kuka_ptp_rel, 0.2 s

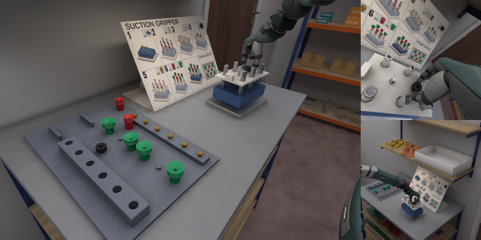R joints 23 10 111 22 0, 557 -195 136, 0 0 -100, 92 -39 0, 16, tips 14 25 125, 18 67 126, 7 45 69. Torso joints 480. Base. Camera 224 507 365, 57 -62 -54, -71 -70 5

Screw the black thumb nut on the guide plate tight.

GRIP(7.4)
SET_thumb({thumb_x -8.2, thumb_y 5.9, thumb_z 0.1})
SET_index({index_x 7.7, index_y -5.3, index_z 0.1})
